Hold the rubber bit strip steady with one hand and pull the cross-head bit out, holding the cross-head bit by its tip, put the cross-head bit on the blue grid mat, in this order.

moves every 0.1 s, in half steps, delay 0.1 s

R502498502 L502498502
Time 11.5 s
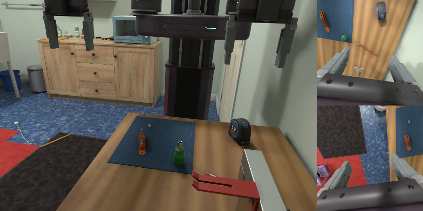C523 R442527407500600500598500482094e464418448 L552526367500600500598500482094e565424419

R504502502498500502500 L496502502500506500500
R510506501492498503492 L488506503500514500493
R522516498485496506500 L475514507500532500500
R534526494477496511494 L459524509500550500494
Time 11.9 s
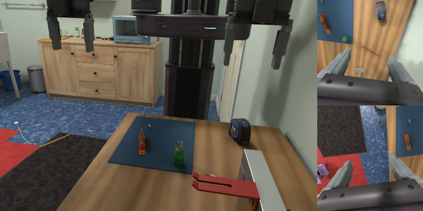C523 R444528406499600497598501483086e465418449 L550527368501600501597500475087e564425419

R542532493471494513500 L449532510500564500500
R545534493467494512493 L445536510500568502495
R547534493465494512500 L443536511500570502500
R547534493463494510494 L441534511498570502494
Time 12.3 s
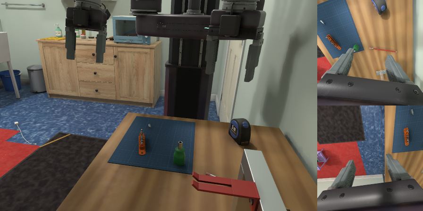C523 R452536405491597476599506486073e469418449 L539534369501600501576500435076e558429417

R549534492463492508500 L441536511498572500500
R553532490462492506494 L443536511498570500495
R551534492462492506500 L443536511500570502500
R551534492462492504494 L443534511500570502494
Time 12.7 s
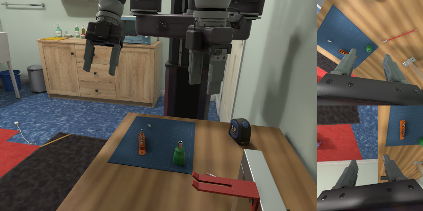C523 R462543402486586452599509489061e473424445 L526542371501600500533500406065e550436416

R552532494464492502500 L443534511500570502500
R552532494464490500493 L443536511500570502494
R552534494468490498500 L443536511498570502500
R552536494473490495494 L445538510498570502495
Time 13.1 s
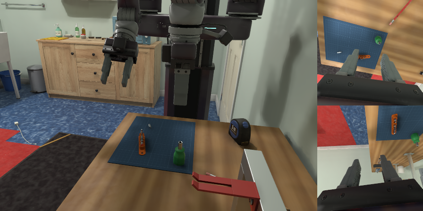C523 R472550401488571431599509492048e478438437 L514550373501600501482501402053e542444415

R552540494483490494500 L445540510498570502500
R550542494491490493500 L447542510500570502500
R547544493497490492500 L451544510500570500500
R545546491499490492500 L455548507498570502500
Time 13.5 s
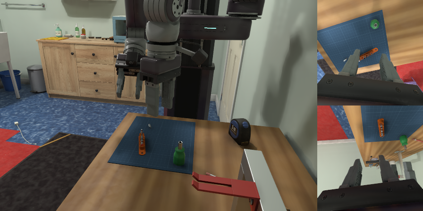C523 R482559399496564423600504498042e483452432 L502559375501600501435501424048e534454416

R541546487499490494500 L460550507498570502500
R534546484500490496497 L467554508500570502497
R526542481502492498497 L476552505500564502500
R516534482502494500500 L486546504498556502500
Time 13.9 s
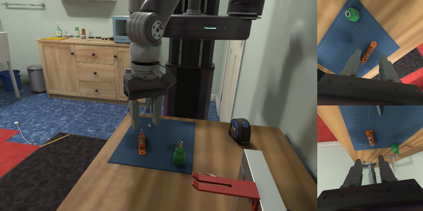C523 R489569396503564423600500505039e487463429 L494570376501600501406501465045e529467416

R510524485500496500500 L494532503498542502500
R505514491500496500500 L500520502498526502500
R502506498 L502510500498514500500
hold
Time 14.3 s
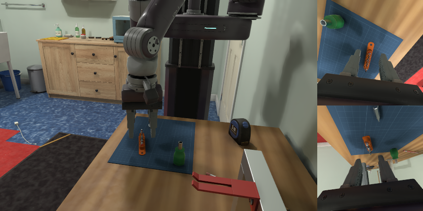C523 R491574392506564424600500508039e488468427 L493576376500600501400500492045e528474417

hold
hold
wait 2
R504496502 L504496504
hold
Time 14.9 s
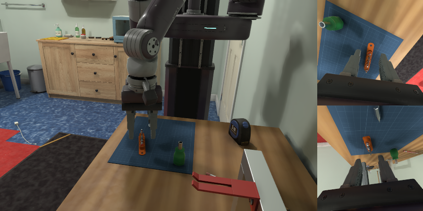C523 R491574392506564424600500508039e488468427 L493577376501600500400501493045e527475417

hold
hold
R501504492500500500489 L500510500500500502489
R502508480 L500526498
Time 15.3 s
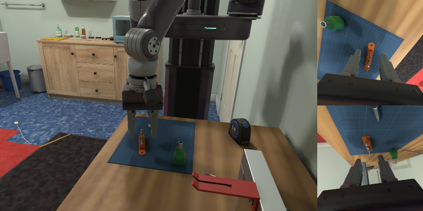C523 R491574392506564424600500508039e488468427 L493577376500600500400500493045e528474417

R505512469 L502538496500498500500
R504514465 L502542496
R503512473 L500532500
R502506484 L500520502
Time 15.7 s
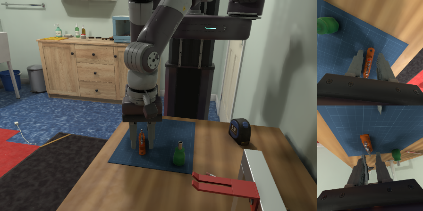C523 R492577385506564424600500508028e488470426 L493585375501600501400501492034e528483416

hold
R502498500498500500500 L502502502
hold
hold
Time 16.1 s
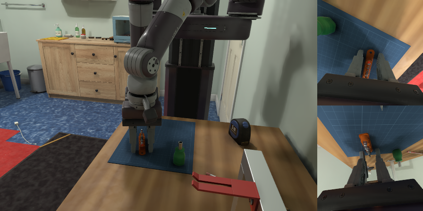C523 R492578384506564423600500508028e488471425 L493587375500600500400500492034e528486416

hold
L502498502500500500466
hold
hold
hold
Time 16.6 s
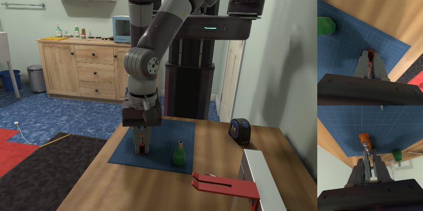C523 R492578384506564423600500508028e488472425 L493587375500600500400500492013e528486416

L502500502
L502504502
L502510502
L502514502
L502516502
